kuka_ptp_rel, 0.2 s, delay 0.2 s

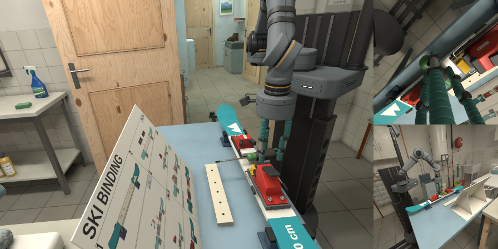R joints 37 -81 43 101 -11 42 -115, 462 171 86, -1 0 -100, 53 85 -1, 46. Torso joints 845. Base. Camera 960 476 471, -49 -75 -45, -81 58 -7

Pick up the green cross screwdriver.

PTP_REL {A1 0.10, A2 0.04, A3 0.28, A4 0.03, A5 0.19, A6 -0.36, A7 -0.10}
GRIP(61.8)
